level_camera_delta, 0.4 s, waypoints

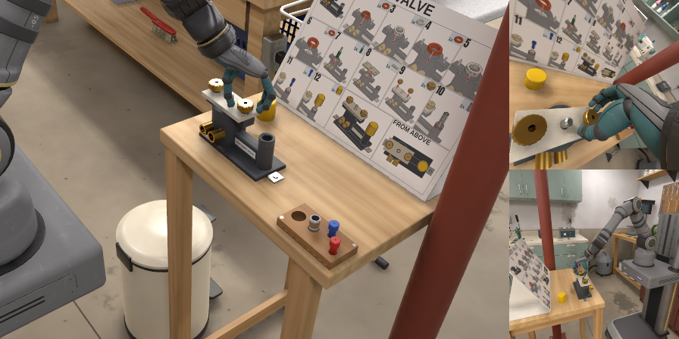R 25 541 878, 0 100 1, 99 0 -12, 38, tips 13 14 104, 20 64 105, 6 64 105. Base. Camera 644, 5 62 79, 100 -7 0

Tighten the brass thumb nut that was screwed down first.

R500500500500438500501t500500500i500500500m500501501
